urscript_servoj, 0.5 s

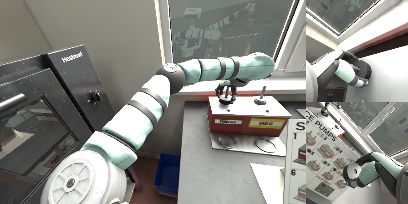R joints 115 71 -82 75 133 -77 18, 633 -239 296, 0 1 -100, 83 56 0, 47, tips 13 9 105, 19 69 105, 6 69 106. L joints 109 47 -95 59 113 -114 145, 677 284 154, 1 -1 -100, -28 -96 1, 51, tips 13 -5 104, 20 -68 106, 5 -69 106. Torso joints 181. Base. Head 54 26. Camera 161 74 498, 43 72 -54, 79 -59 -17
servoj([2.0136, 1.2407, -1.4397, 1.3110, 2.3283, -1.3420, 0.3142]) # right
rq_move(106) # right
set_thumb([0.013, 0.009, 0.105]) # right
set_index([0.019, 0.069, 0.105]) # right
set_middle([0.006, 0.069, 0.106]) # right
servoj([1.9102, 0.8202, -1.6618, 1.0337, 1.9785, -1.9979, 2.5270]) # left
rq_move(93) # left
set_thumb([0.013, -0.005, 0.104]) # left
set_index([0.020, -0.068, 0.106]) # left
set_middle([0.005, -0.069, 0.106]) # left
set_torso([0.181])
set_base([0.000, 0.000, 0.0000])
set_head([0.9380, 0.4546])

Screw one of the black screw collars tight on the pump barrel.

rq_move(154) # right
set_thumb([0.014, 0.029, 0.102]) # right
set_index([0.018, 0.059, 0.104]) # right
set_middle([0.006, 0.059, 0.104]) # right
servoj([1.8439, 0.9875, -1.5443, 1.2846, 1.7315, -1.7396, 2.1107]) # left
rq_move(153) # left
set_thumb([0.014, -0.028, 0.102]) # left
set_index([0.019, -0.057, 0.104]) # left
set_middle([0.005, -0.057, 0.103]) # left
set_base([0.000, 0.000, -0.0003])
